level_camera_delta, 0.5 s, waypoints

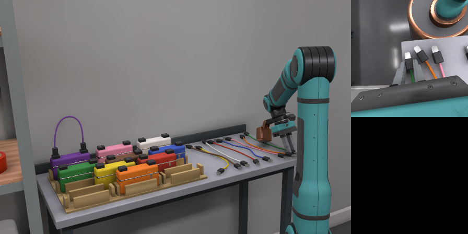R 493 630 1658, 27 89 -37, -81 0 -58, 19. Base. Camera 645, -1 27 96, 100 3 0

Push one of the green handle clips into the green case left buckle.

R500480505500499500481 B500500500
